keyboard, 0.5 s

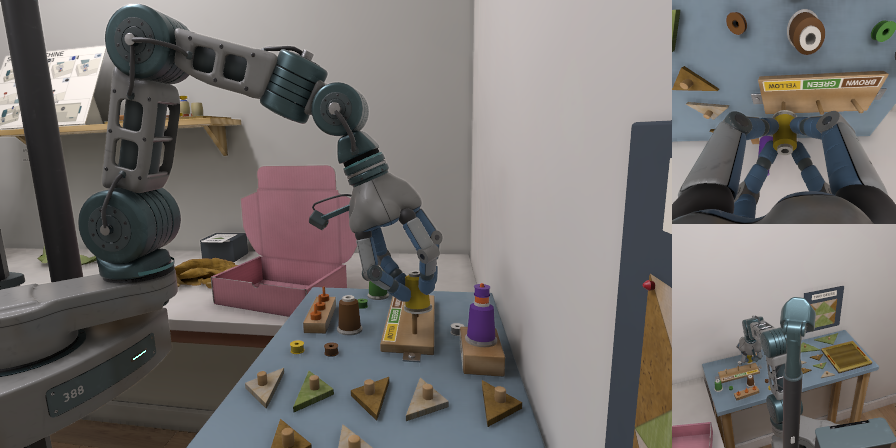R 102 209 599, 36 93 -10, 82 -26 51, 29, tips 0 -23 158, 24 0 158, 0 25 157, -22 0 157. Base. Camera 301, -1 20 98, 100 5 0

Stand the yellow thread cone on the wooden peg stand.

> a1 f5 s2 i1 j1 x15
